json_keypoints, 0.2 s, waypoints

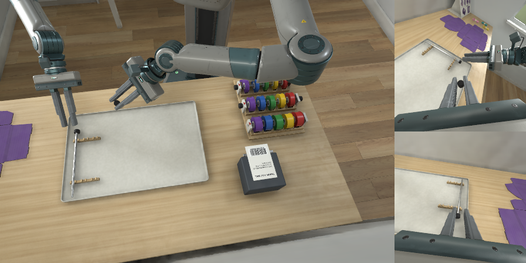R 713 -278 66, 69 33 -65, 43 -90 -1, 22. L 626 -119 137, 35 -66 -67, -51 -73 45, 19. Base. Camera 948 240 786, -42 -11 -90, -29 96 2
{"right": {"points": [631.0, -318.1, 143.4, 704.1, -258.9, 66.0, 722.5, -297.0, 65.8]}, "left": {"points": [584.0, -39.8, 217.1, 615.7, -133.0, 145.8, 635.5, -104.8, 128.3]}, "base": [0.0, 0.0, 0.000]}

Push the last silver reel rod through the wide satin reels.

{"right": {"points": [631.1, -317.4, 139.0, 704.3, -258.2, 61.6, 722.6, -296.3, 61.4]}, "left": {"points": [581.5, -25.1, 217.3, 619.3, -110.9, 141.8, 628.7, -96.0, 132.2]}, "base": [-0.2, -0.1, 0.000]}
